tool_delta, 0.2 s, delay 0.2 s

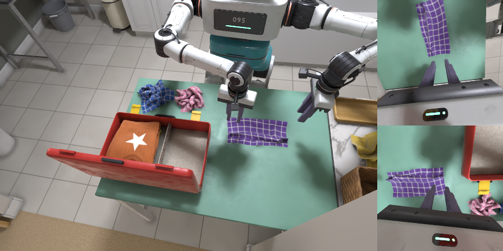R 107 830 512, 0 100 -1, -93 0 36, 30. L 352 780 481, -13 99 2, 19 1 98, 30. Base. Camera 932, -8 86 50, 100 9 0

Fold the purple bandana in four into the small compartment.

R499497508499500495500 L500500500500500500500 B500500500
